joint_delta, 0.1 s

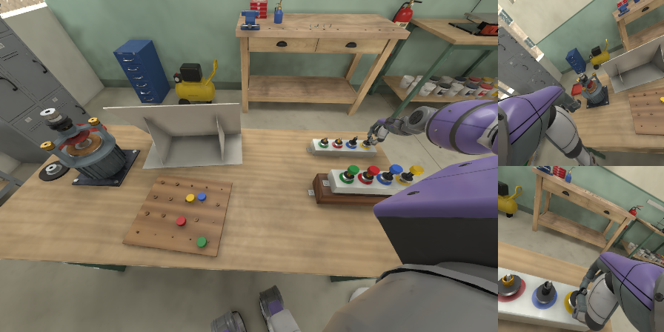R joints 47 82 -54 54 111 -23 4, 403 -698 71, 11 12 -99, 75 -66 0, 3, tips 17 33 106, 18 58 108, 7 45 65, -10 43 57. L joints 81 116 -30 127 106 -69 23, 339 382 429, 0 0 -100, -100 0 0, 96, tips 15 12 123, 21 -106 124, 4 -106 125, -12 -107 122. Torso joints 449. Base. Head -24 53. Camera 146 -30 566, 55 -25 -80, -41 -91 0

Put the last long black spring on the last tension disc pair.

R498494502493502502494497t500502499i501496498m500500500r500500500 B500500500 E499500
